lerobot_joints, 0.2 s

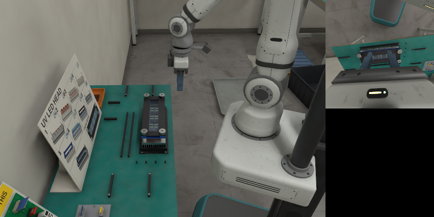R joints 6 -3 142 0 41 -26, 349 -31 1033, 0 0 -100, -34 94 0, 44. Torso joints 541. Base. Camera 86 811 1600, 29 -74 -61, -93 -36 -1
{"j1.pos": 6.3, "j2.pos": -2.5, "j3.pos": 141.8, "j4.pos": 0.2, "j5.pos": 40.6, "j6.pos": -26.0, "grip.pos": 40, "t1.pos": 540.8, "forward.pos": 0.0, "left.pos": 0.0, "turn_left.pos": 0.0}

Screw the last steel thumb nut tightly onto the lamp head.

{"j1.pos": 6.4, "j2.pos": -2.4, "j3.pos": 141.7, "j4.pos": -0.1, "j5.pos": 40.6, "j6.pos": -27.8, "grip.pos": 40, "t1.pos": 540.8, "forward.pos": 0.0, "left.pos": 0.0, "turn_left.pos": 0.0}
